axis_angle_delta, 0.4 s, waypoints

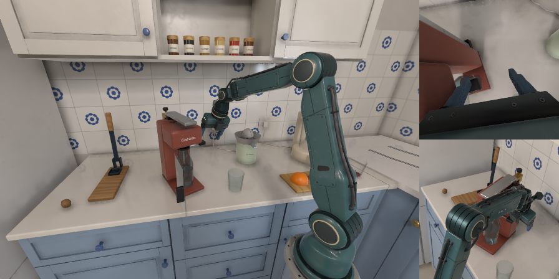R 494 -174 220, 42 -6 -91, -47 -87 -15, 84. Camera 73 424 504, 53 -76 -38, -82 -57 0

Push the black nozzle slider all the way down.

position: 0.0 0.0 -0.9; rotation: -0.33 0.84 0.44 0.2; gripper: 8.4
